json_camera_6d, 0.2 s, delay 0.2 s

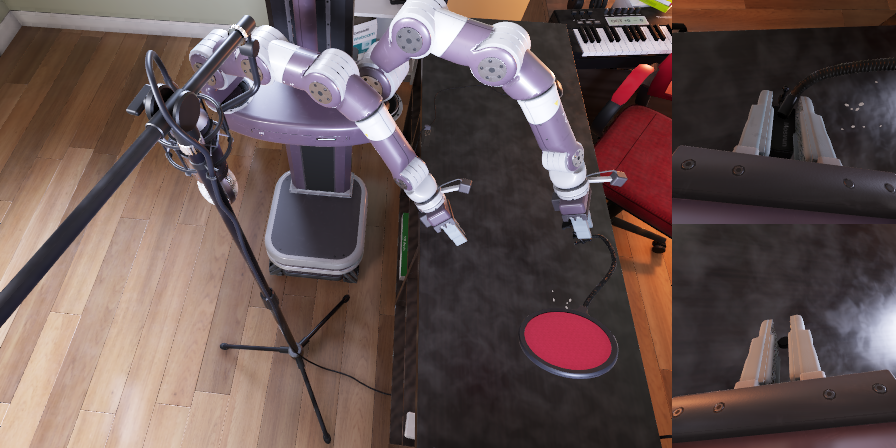R 307 31 1024, 62 66 43, -7 59 -81, 15. L 599 11 988, 51 70 50, -44 71 -55, 24. Camera 1730, -1 -46 -89
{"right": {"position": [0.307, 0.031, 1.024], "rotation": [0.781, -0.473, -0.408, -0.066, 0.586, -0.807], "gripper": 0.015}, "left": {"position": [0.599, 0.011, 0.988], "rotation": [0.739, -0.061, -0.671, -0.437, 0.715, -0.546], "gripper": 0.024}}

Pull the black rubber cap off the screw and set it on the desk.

{"right": {"position": [0.302, 0.037, 1.036], "rotation": [0.811, -0.345, -0.473, -0.105, 0.710, -0.696], "gripper": 0.000}, "left": {"position": [0.588, -0.028, 1.012], "rotation": [0.768, 0.016, -0.640, -0.326, 0.870, -0.369], "gripper": 0.000}}
